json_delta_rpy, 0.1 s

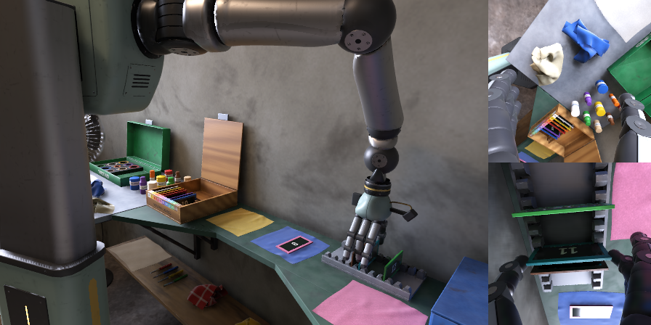R 242 -657 62, 0 -1 -100, -90 44 0, 103, tips 0 -63 145, 23 82 144, 0 57 147, -23 79 145. L 368 371 303, -1 0 -100, 97 25 -1, 126, tips 0 76 145, 23 -74 147, 0 -74 147, -23 -74 147. Base. Camera -543 -585 454, 92 32 -24, 33 -94 2

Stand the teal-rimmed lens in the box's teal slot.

{"right": {"position": {"x": 0.0, "y": 0.0, "z": 5.5}, "grip": 0.70}}
